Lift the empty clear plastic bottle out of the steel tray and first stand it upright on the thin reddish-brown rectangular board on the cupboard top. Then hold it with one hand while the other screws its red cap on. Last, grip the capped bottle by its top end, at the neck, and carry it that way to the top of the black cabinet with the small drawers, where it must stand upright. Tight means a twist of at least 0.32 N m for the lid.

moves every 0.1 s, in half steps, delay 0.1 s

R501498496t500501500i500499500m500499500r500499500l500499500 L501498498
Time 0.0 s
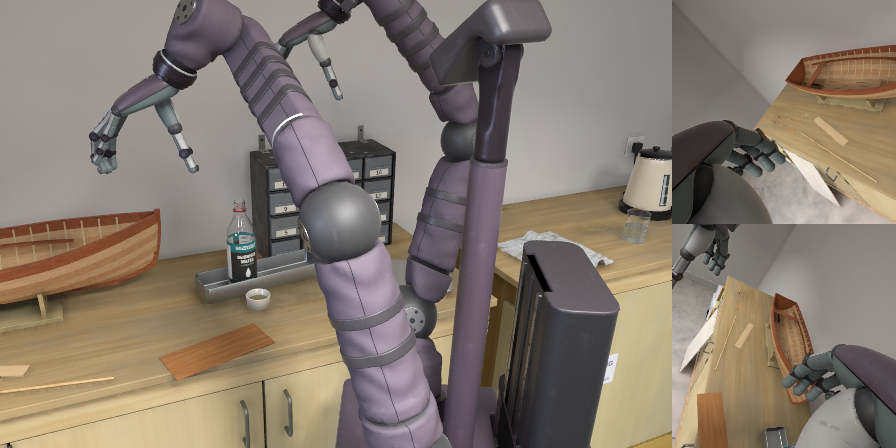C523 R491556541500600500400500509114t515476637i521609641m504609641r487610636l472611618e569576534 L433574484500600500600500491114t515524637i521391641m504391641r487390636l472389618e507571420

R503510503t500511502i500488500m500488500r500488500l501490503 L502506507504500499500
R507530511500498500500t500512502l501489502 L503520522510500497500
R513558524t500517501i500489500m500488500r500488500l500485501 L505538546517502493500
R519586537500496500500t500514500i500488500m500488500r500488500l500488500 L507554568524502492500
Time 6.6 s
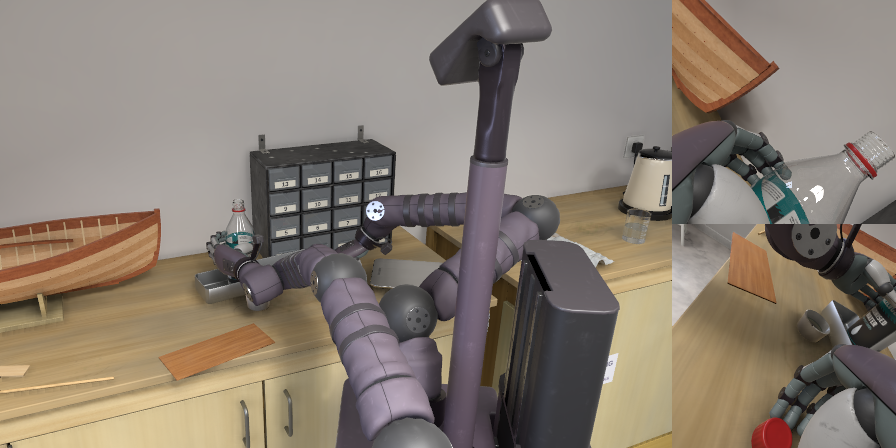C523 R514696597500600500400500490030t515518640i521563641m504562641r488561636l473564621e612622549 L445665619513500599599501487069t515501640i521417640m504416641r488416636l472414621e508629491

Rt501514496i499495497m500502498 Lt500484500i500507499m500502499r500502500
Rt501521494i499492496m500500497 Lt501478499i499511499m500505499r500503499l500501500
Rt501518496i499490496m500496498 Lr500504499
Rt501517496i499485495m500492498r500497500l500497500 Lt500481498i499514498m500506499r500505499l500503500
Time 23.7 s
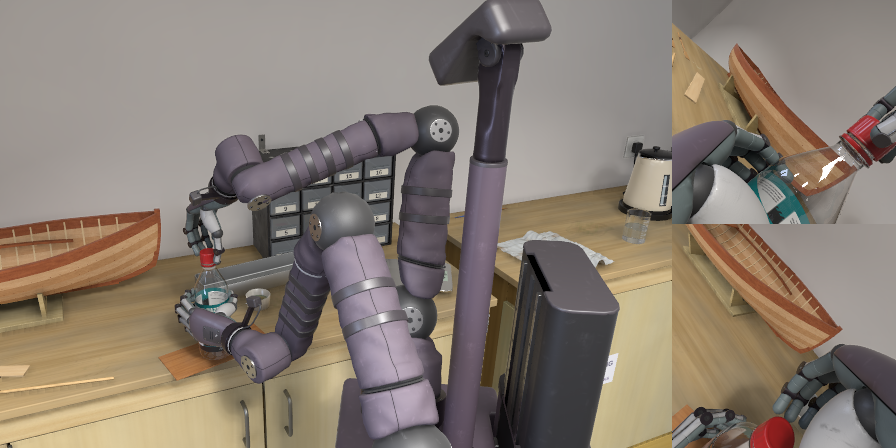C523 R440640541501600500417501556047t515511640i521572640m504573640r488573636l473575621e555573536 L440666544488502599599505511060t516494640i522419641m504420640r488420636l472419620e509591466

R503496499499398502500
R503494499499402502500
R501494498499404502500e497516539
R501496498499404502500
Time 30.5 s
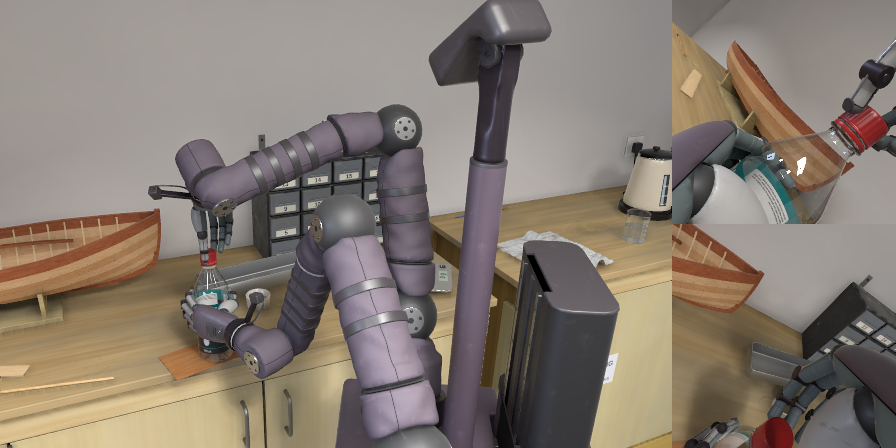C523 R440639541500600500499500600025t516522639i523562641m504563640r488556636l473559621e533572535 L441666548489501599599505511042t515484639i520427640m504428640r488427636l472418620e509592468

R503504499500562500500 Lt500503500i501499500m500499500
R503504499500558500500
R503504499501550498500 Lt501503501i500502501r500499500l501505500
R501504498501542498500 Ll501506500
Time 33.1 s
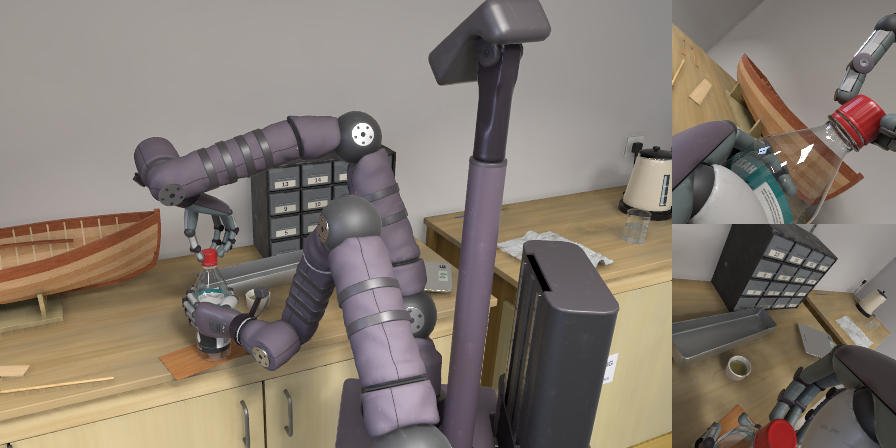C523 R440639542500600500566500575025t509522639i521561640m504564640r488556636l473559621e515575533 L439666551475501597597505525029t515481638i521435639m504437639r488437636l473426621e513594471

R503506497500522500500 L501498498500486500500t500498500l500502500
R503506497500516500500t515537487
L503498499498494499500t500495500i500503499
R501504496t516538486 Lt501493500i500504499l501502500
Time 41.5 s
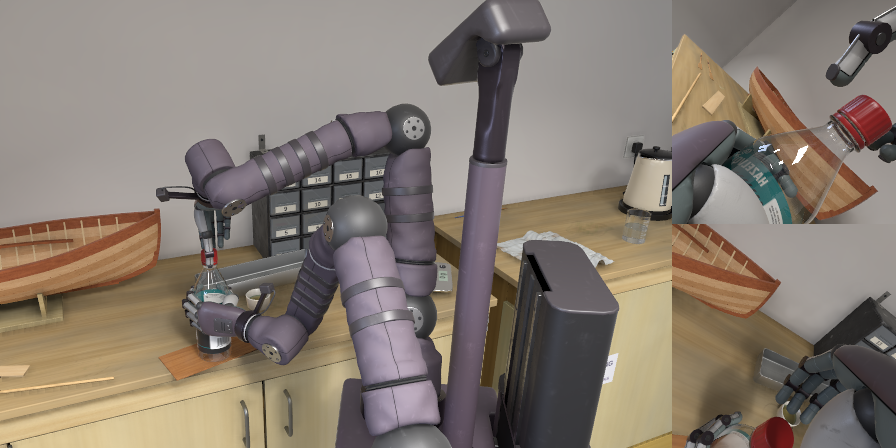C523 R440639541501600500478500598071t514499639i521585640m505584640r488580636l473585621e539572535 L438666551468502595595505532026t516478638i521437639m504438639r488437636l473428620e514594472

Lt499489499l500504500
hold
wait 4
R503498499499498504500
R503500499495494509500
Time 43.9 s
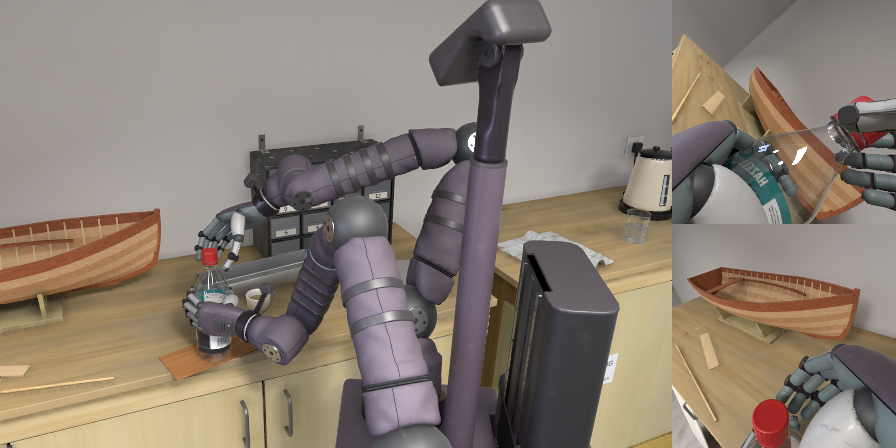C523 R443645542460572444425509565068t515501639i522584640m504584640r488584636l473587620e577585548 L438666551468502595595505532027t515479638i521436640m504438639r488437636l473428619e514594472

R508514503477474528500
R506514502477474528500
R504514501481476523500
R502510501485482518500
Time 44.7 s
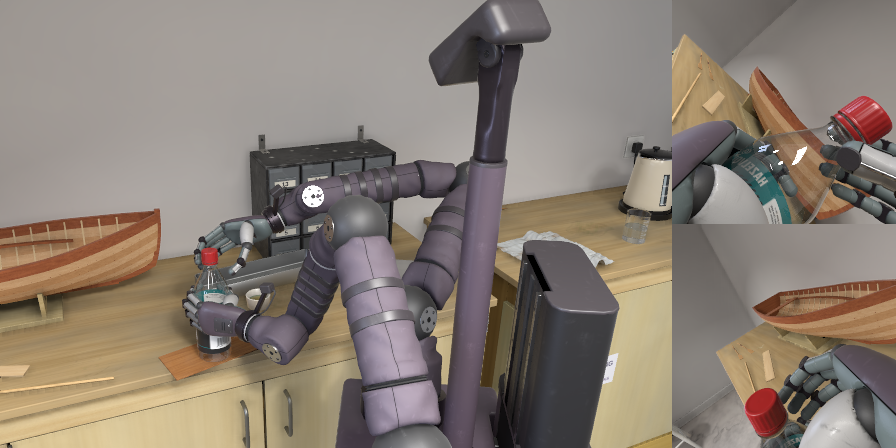C523 R444647542461550423411500545068t515501639i522584640m504584640r487584636l473587620e582611572 L438666551468502595595505532027t515479638i521436640m504438639r488437636l473428619e514594472

hold
hold
Rt501503500i500496500
Rt502511501i502497501
Rt501511501i502497501
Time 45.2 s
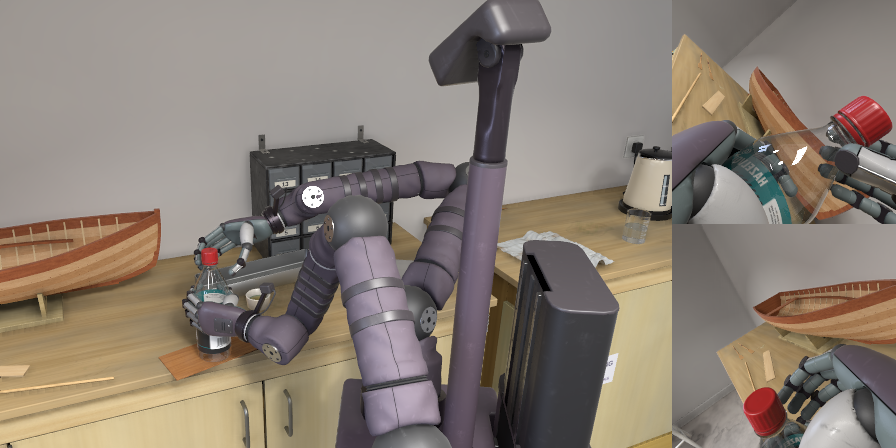C523 R444647542461550423411500545066t515502639i522582640m504584640r488584636l473587620e581611572 L438666551468502595595505532027t515479638i521436640m504438639r488437636l473428619e514594472

Rt501511501i502497501
Rt501511500i502497501
Rt501511500i501497501
Rt501511500i500497501
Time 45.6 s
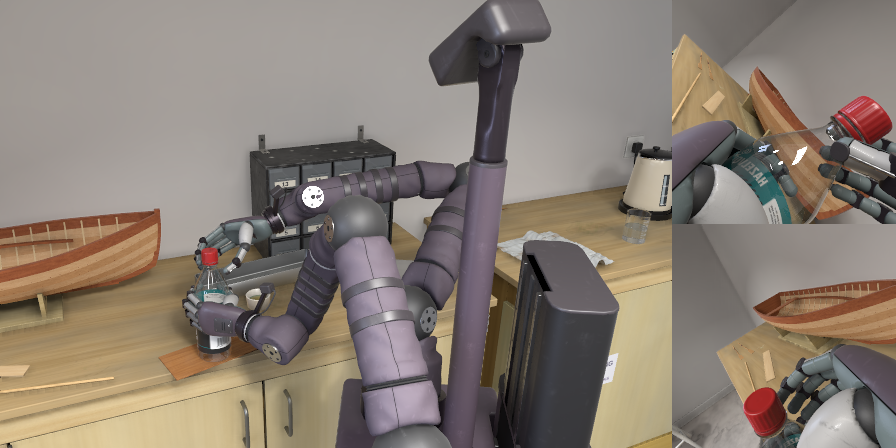C523 R444647542461550423411500545049t517517640i525579642m504584640r487584636l473587620e582611572 L438666551468502595595505532027t515479638i521436640m504438639r488437636l473428619e514594472

Rt502511499
Rt502510499i500497501
Rt501507499i500497501
Rt501506499i500497501 Lt500489499i500506499
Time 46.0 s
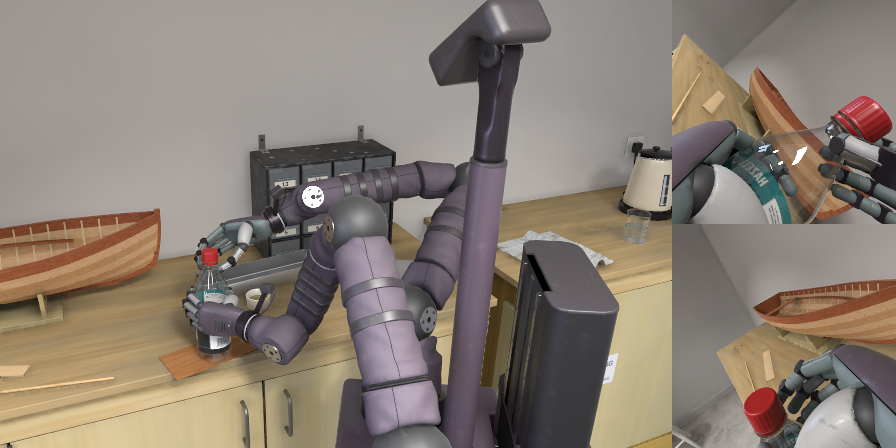C523 R444647542461550423411500545034t519530640i524575643m504584640r487584636l473587620e582611572 L438666551468502595595505532027t515479638i521436640m504438639r488437636l473428619e514594472

Ri499497501
Rt500505499
hold
Rt499505498i500497500 Lt500494499i500503499l500501500
Rt499505499i500496500 Lt499500500i499500500l500500501
Lt500502500i500498500m500498500r500498500l500498500
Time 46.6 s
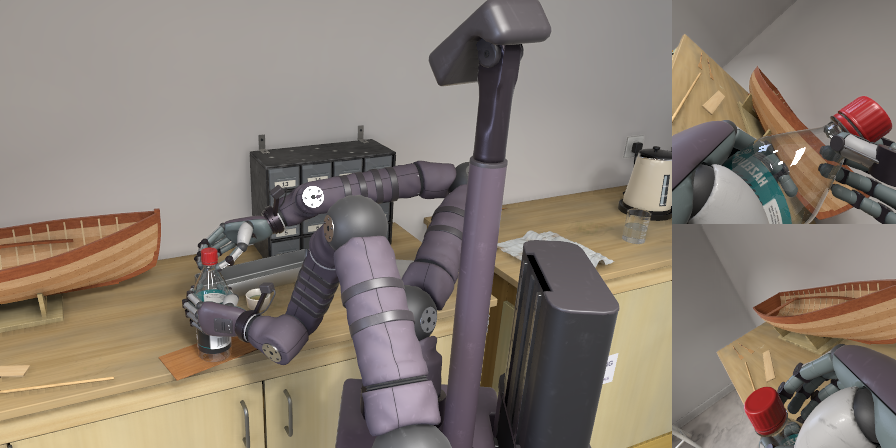C523 R444647542461550423411500545031t518533639i524574644m504584640r487584636l473587620e582611572 L438666551468502595595505532028t515480638i521435639m504438639r488437636l473427620e514594472

Lt500504500i500496500m500495500r500495500l500496500
Lt500509501i501489501m500487501r500487500l500490500
Lt500522500i500475500m500477501r500476500l500483501
Lt500534499i500462499m500470501r500468500l500464497
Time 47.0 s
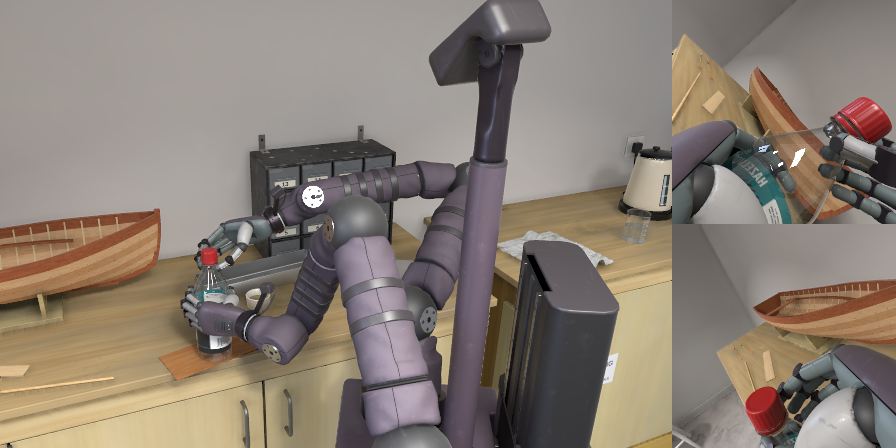C523 R444647542461550423411500545030t518534639i524574645m504584640r488584636l473587620e582611572 L438666551468502595595505532054t515493640i521422640m504425640r488423636l473416620e514594472

Lt500532498i500469499m500475502r500474500l499471497
Lt500517499i500486500m500481500r500482500l499487498
Lt500504500i500499501l500499500
Lm500495499l500504502
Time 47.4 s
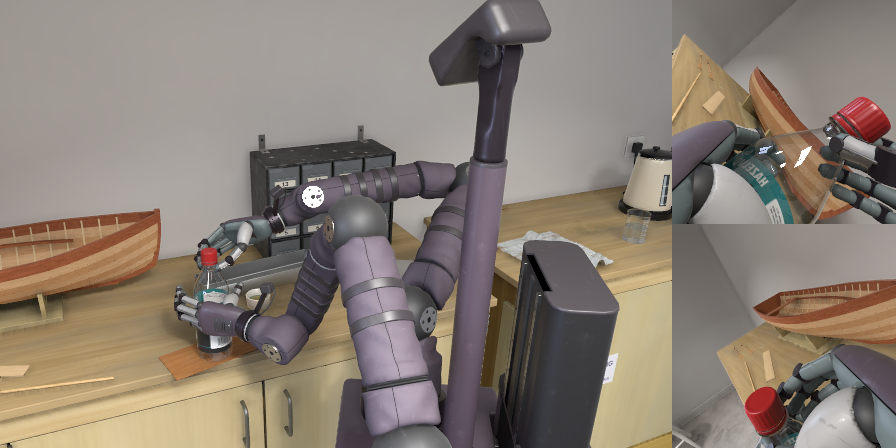C523 R444647542461550423411500545030t517534639i524574645m504584640r488584636l473587620e582611572 L438666551468502595595505532113t515523638i521393640m504396641r488394636l472390619e514594472

Ll500502501
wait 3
L501498496
hold
L502498494
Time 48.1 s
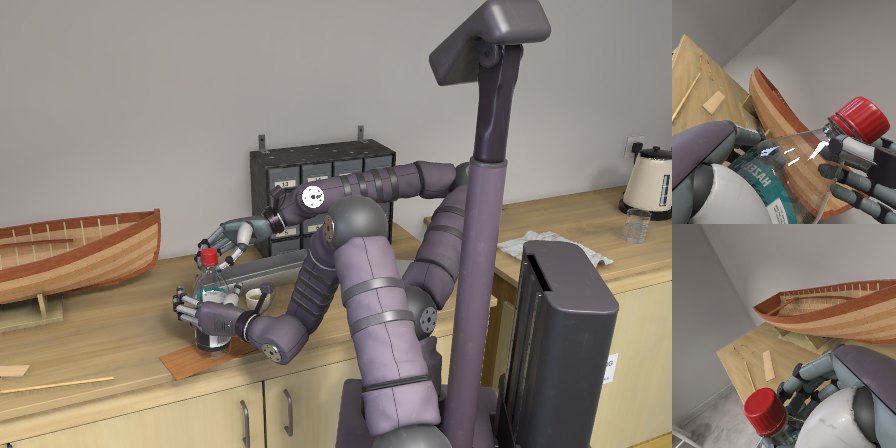C523 R444647542461550423411500545030t517534639i524574645m504584640r487584636l473587620e582611572 L438666551468502595595505532112t515521639i521394641m504395640r488394636l472392620e514594471

L502498494
L503498492
L503498492
L503498491
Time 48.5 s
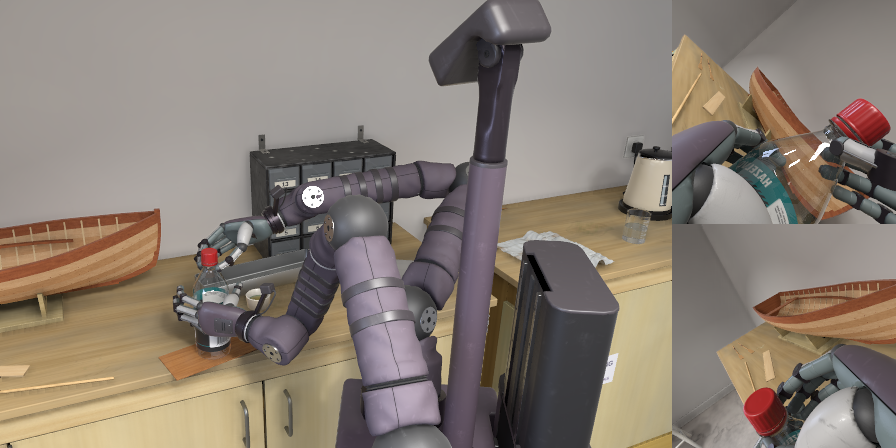C523 R444647542461550423411500545030t517534639i524574645m504584640r488584636l473587620e582611572 L438666550468502595595505532112t515521639i521394641m504395640r488394636l472392620e514594471

L503498491
L503498491
L503498491
L503498491
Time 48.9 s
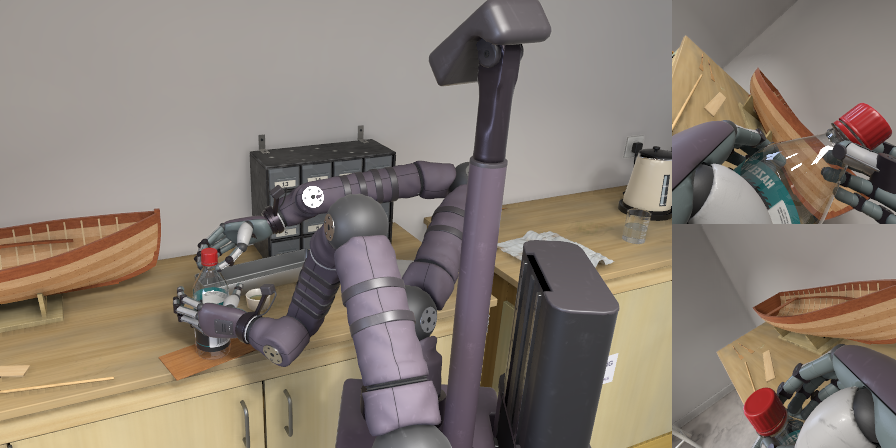C523 R444647542461550423411500545030t517534639i524574645m504584640r488584636l473587620e582611572 L439666549468502595595505532112t515521639i521394641m504395640r488394636l472392620e514593471

L504498489
L504498489
L504498489
L504498489
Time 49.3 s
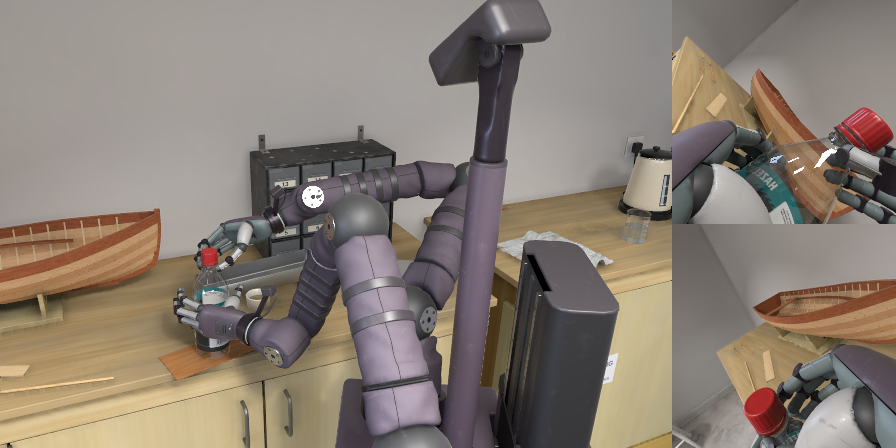C523 R444647542461550423411500545030t517534639i524574645m504584640r487584636l473587620e582611572 L439666547468502595595505532112t515521639i521394641m504395640r488394636l472392620e514593470

R501488498 L505498487
R501472498 L507498481e508496501
R501456498 L510498467
R503444497e505502498 L516498450
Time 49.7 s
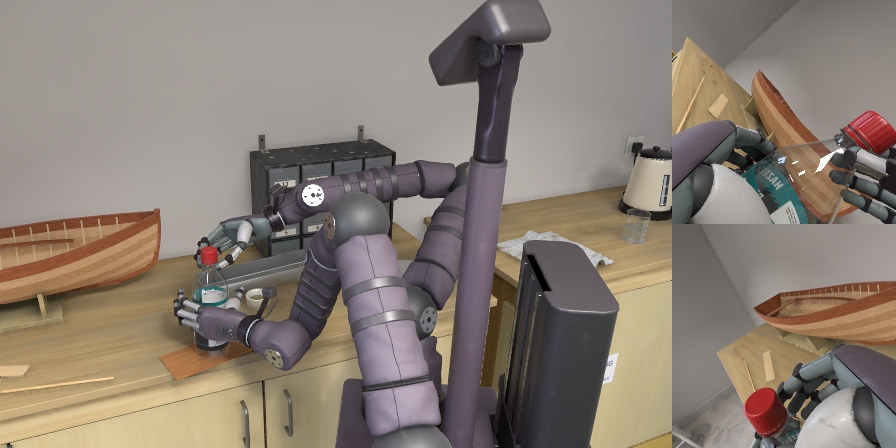C523 R444645542461550423411500545030t517534639i524574645m504584640r487584636l473587620e582610572 L440666545468502595595505532112t515521639i521394641m504395640r488394636l472392620e515592470

R503442497e505502498 L522498432
R503444499 L528498417
R501458498 L529496413
R501474498 L527498418
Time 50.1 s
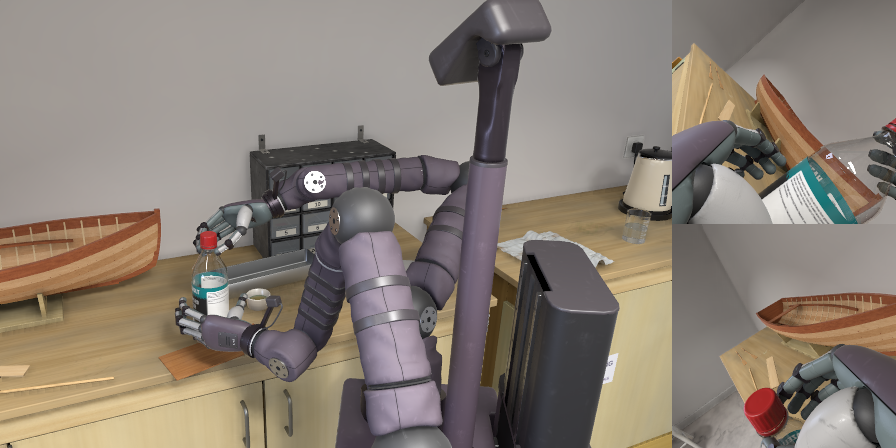C523 R444635542461550423411500545030t517534639i524574645m504584640r488584636l473587620e582610571 L444666533468502595595505532112t515521639i521394641m504395640r488394636l472392620e517588465

L522498432
L518498449
L512498468e508496495
hold
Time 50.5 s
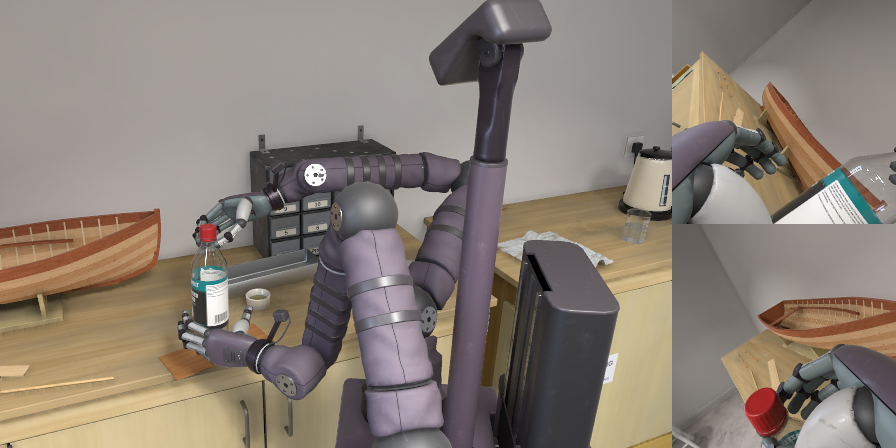C523 R445633542461550423411500545030t517534639i524574645m504584640r487584636l473587620e582610571 L448666522468502595595505532112t515521639i521394641m504395640r488394636l472392620e517585462

hold
hold
hold
hold
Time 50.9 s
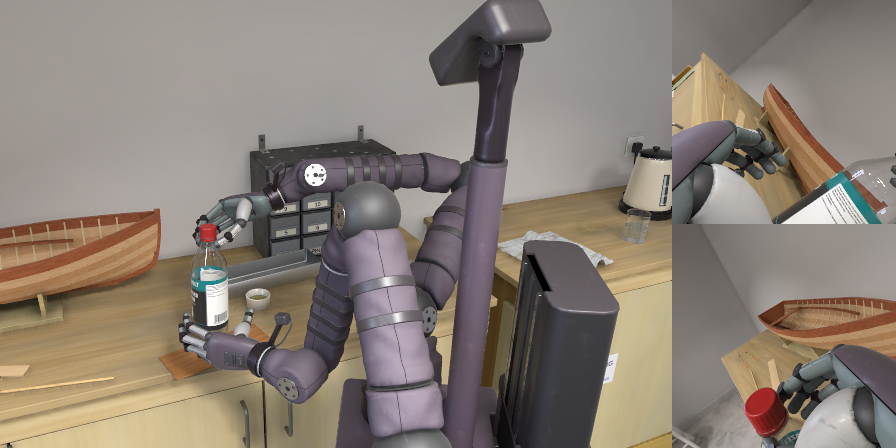C523 R445633542461550423411500545030t517534639i524574645m504584640r487584636l473587620e582610571 L448666521468502595595505532112t515521639i521394641m504395640r488394636l472392620e518585462

R499498497
hold
hold
hold
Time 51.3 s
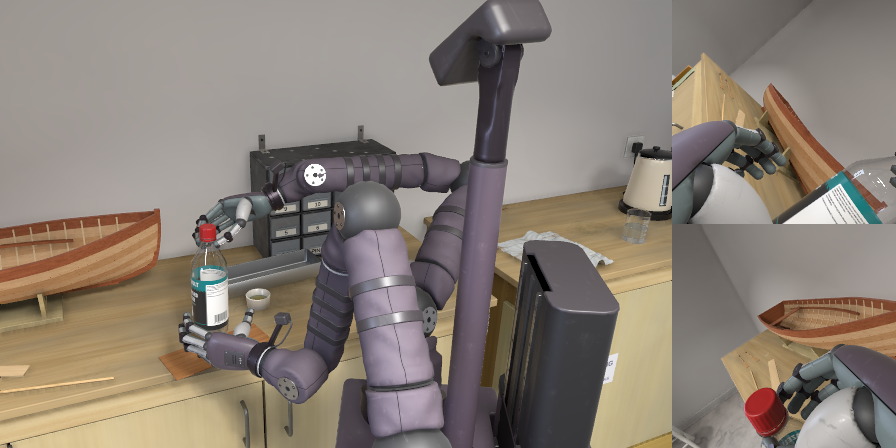C523 R444634542461550423411500545030t517534639i524574645m504584640r487584636l473587620e582609571 L448666521468502595595505532112t515521639i521394641m504395640r488394636l472392620e518585462

R506486513500506500500
R513470530500514500500
R523448555500524500500
R531432573500532500500 L501498496
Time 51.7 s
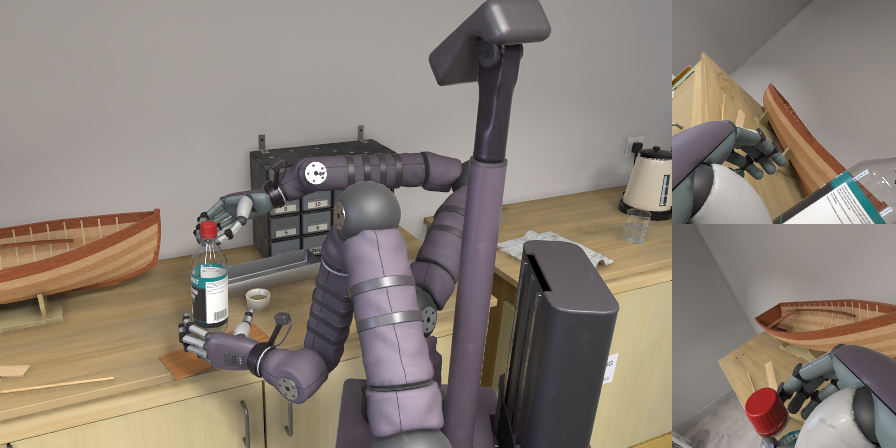C523 R445631546457550425413500549030t517534639i524574645m504584640r487584636l473587620e585608568 L448666521468502595595505532112t515521639i521394641m504395640r488394636l472392620e518585462

R537420588500538500500
R537414592500542500500e537466433
R536412594501542498500
R535414593501542498500
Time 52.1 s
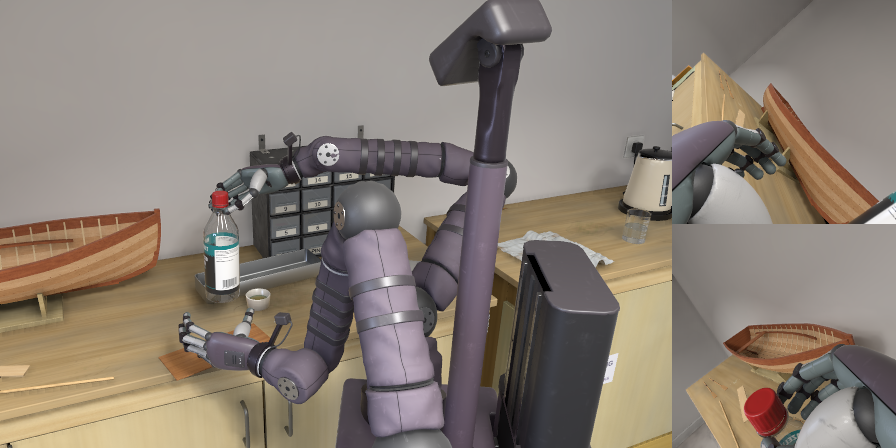C523 R450617562441550436427500568030t517534639i524574645m504584640r487584636l473587620e592602556 L448665521468502595595505532112t515521639i521394641m504395640r488394636l472392620e518585462

R535414593501542498500
R535414593500542500500
R535412593500542500500
R535412593500542500500e485460452
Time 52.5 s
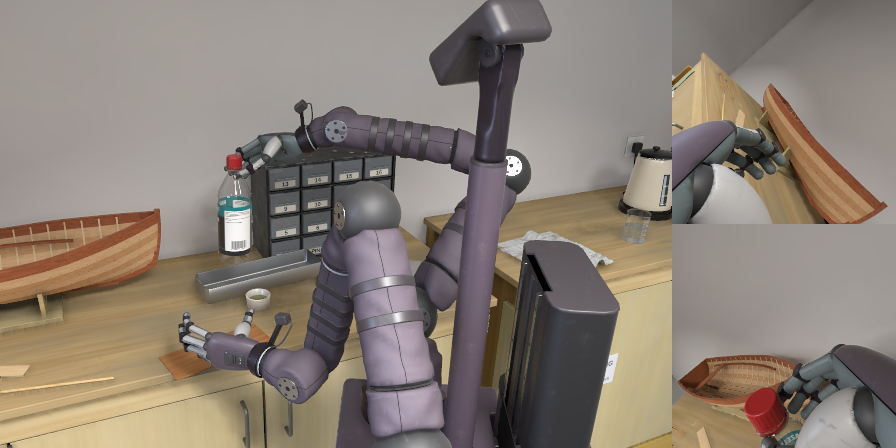C523 R455603580428551453446501584030t517534639i524574645m504584640r487584636l473587620e593594544 L448665521468502595595505532112t515521639i521394641m504395640r488394636l472392620e518585462

R535412593501542498500
R535412593500542500500
R533414592501542498500
R531414590500542500500
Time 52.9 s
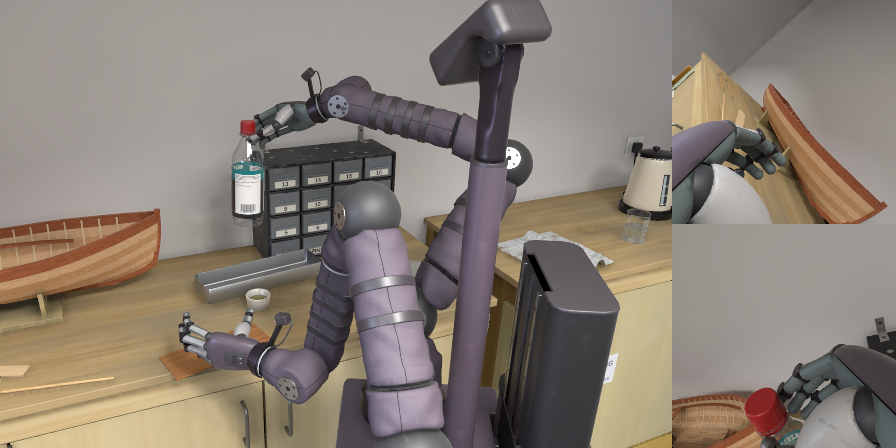C523 R461587598419551473469501595030t517534639i524574645m504584640r487584636l473587620e588586537 L448665521468502595595505532112t515521639i521394641m504395640r488394636l472392620e518585462

R531414592501542498500
R531414592502542501500e443464486
R531418596502542501500e438466495
R532426599502544501500e434470500
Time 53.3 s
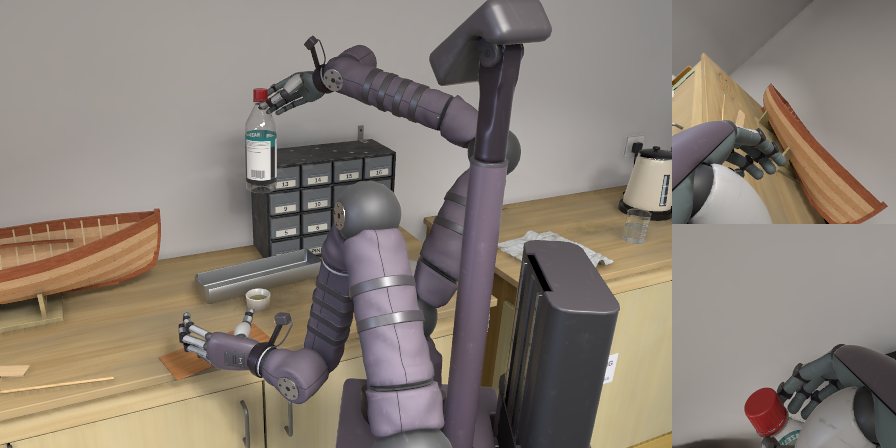C523 R466573615415552494494501600030t517534639i524574645m504584640r487584636l473587620e578580534 L448666521468502595595505532112t515521639i521394641m504395640r488394636l472392620e518585462

R532444599501542498500
R532462599501540498500
R532480599500538500500
R532492601502538501500
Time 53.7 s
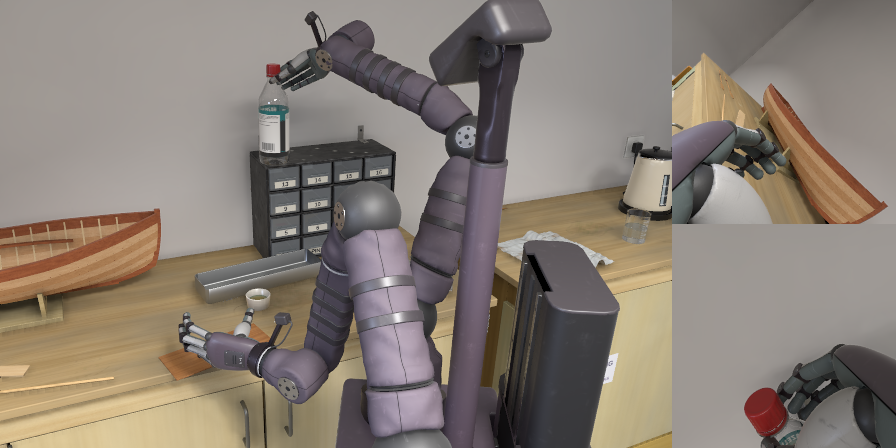C523 R471564634416553515518501598030t517534639i524574645m504584640r488584636l473587620e567575535 L448665521468502595595505532112t515521639i521394641m504395640r488394636l472392620e518585462

R532500601502536501500
R532504601503536499500
R530506600501536498500
R531508598501536498500
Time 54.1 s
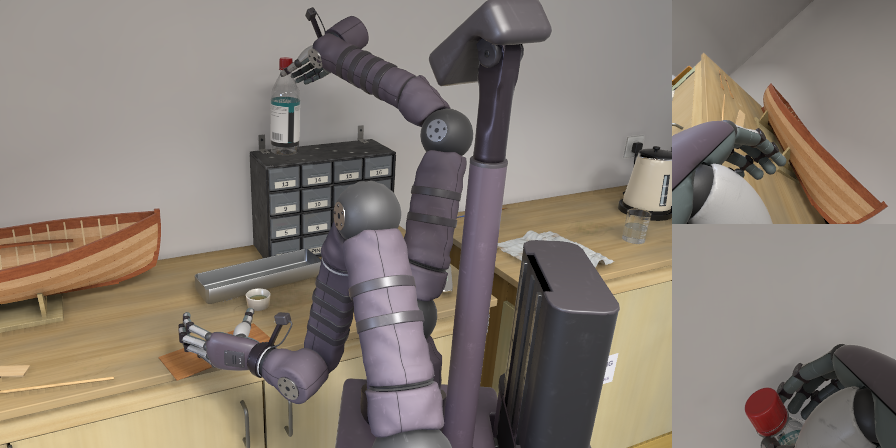C523 R477564654422553532539501592030t517534639i524574645m504584640r487584636l473587620e554574538 L448666521468502595595505532112t515521639i521394641m504395640r488394636l472392620e518585462

R528510593500534500500
R527514584502530501500
R521524565502520501500
R516534544
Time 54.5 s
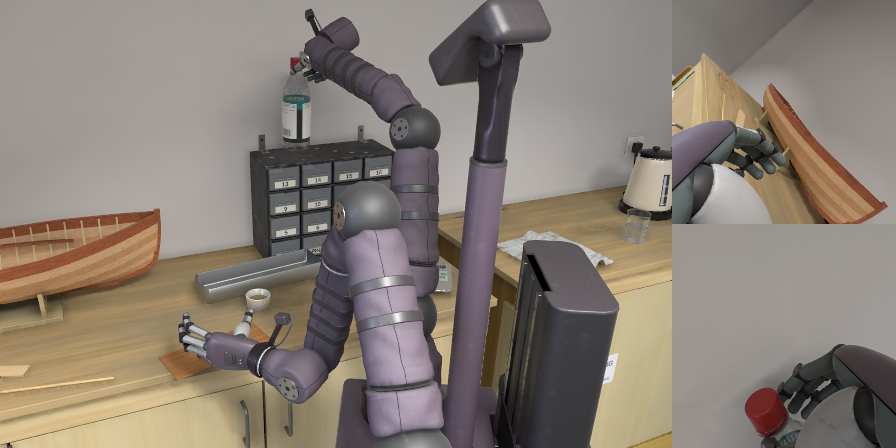C523 R482567671429553546555501583030t517534639i524574645m504584640r487584636l473587620e541575543 L448666521468502595595505532112t515521639i521394641m504395640r488394636l472392620e518585462

R510534525
R505528508
R502518501
hold
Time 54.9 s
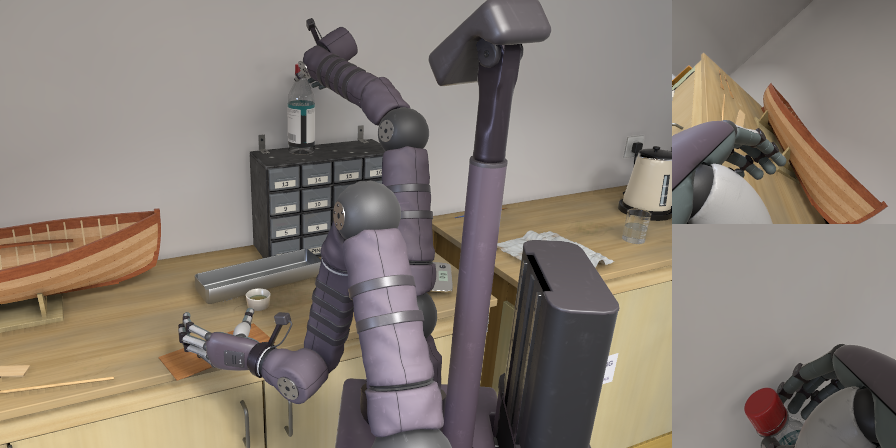C523 R483573676431553548558501582030t517534639i524574645m504584640r487584636l473587620e540575544 L448666521468502595595505532112t515521639i521394641m504395640r488394636l472392620e518585462

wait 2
Rt500502500i500498500
Rt499500500i499500500
Rt500498500i500502500m500502500r500502500l500502500
Rt500496500i500504499m500505500r500505500l500505500
Rt500481500i499511497m500511500r500511500l500510500
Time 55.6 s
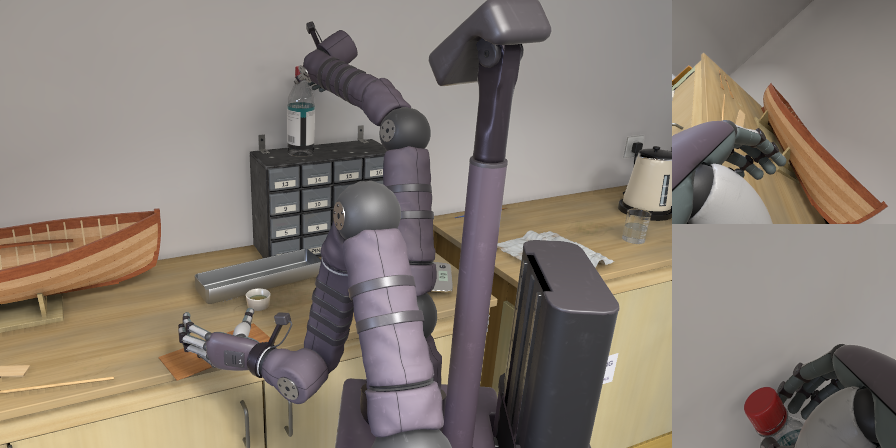C523 R483573676431553549558500582035t517532640i524577645m504586640r487586636l473589620e540575544 L448666521468502595595505532112t515521639i521394641m504395640r488394636l472392620e518585462

Rt499467500i498517496m500521500r500520500l500521498
Rt499471500i497511497m500515500r500515500l500514500
Rt499482500i498503499m500505500r500505499l500502500
Ri499497500m500495500r500495499l500492501
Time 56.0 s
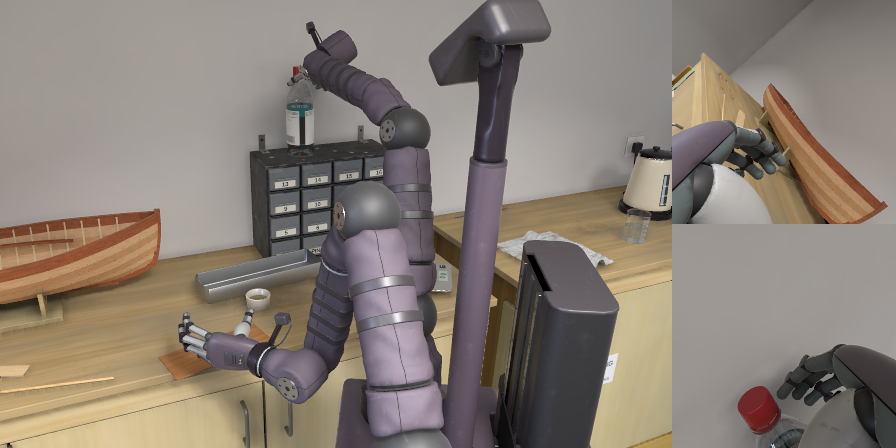C523 R483573676431553549558500582083t516499640i522591641m504603640r487603636l472606620e540575544 L448666521468502595595505532112t515521639i521394641m504395640r488394636l472392620e518585462

Rt499498500m500492500r500492500l500491500
Ri500498500m500491500r500491500l500493500
Ri500499499m500491500r500491500
R509496493m500491500r500492500l500494500
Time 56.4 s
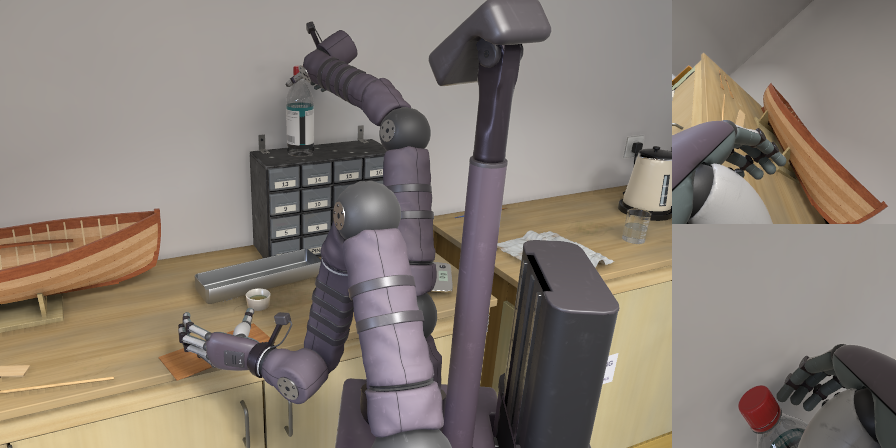C523 R483573676431553549558500582078t515497640i521588641m504592641r487592636l473596621e540575544 L448666521468502595595505532112t515521639i521394641m504395640r488394636l472392620e518585462

R524494485l500495500
R546490474
R567488462
R580486454
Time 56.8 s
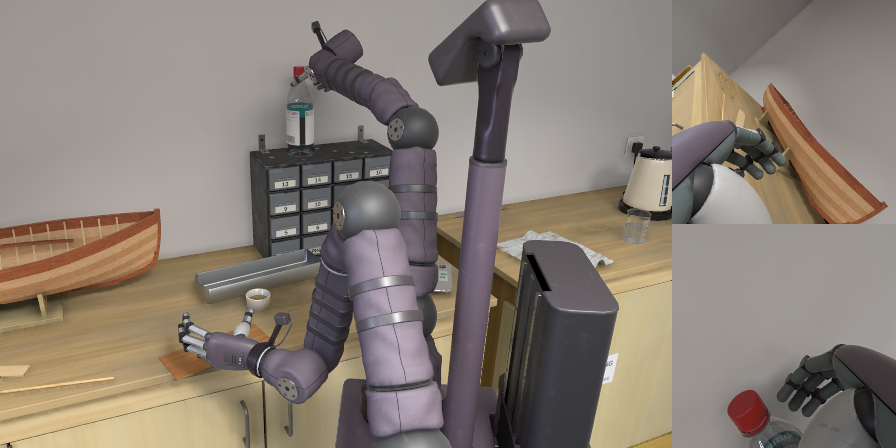C523 R489572673431553549558500582075t515497640i521587640m504587641r488588636l473591621e547574541 L448666521468502595595505532112t515521639i521394641m504395640r488394636l472392620e518585462

R586486450
R578488454
R562490463e561502473
R541492474
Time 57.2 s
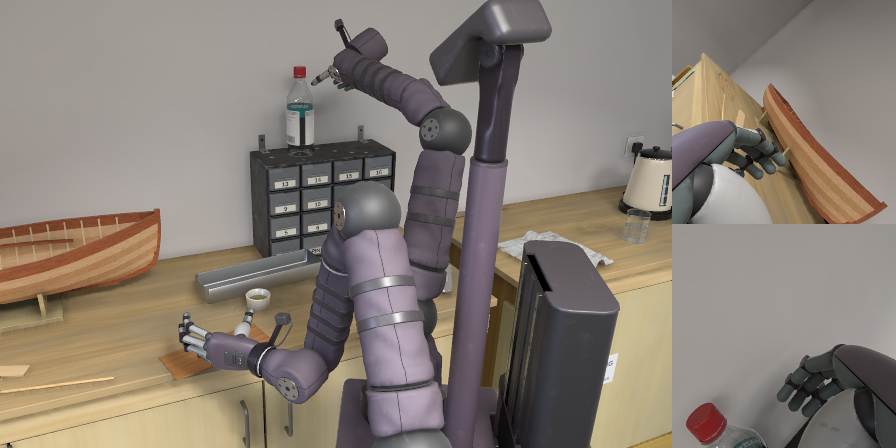C523 R503570665431553549558500582075t515497640i521587640m504587641r487588636l473591621e561574534 L448665521468502595595505532112t515521639i521394641m504395640r488394636l472392620e518585462

R520496486
hold
hold
hold
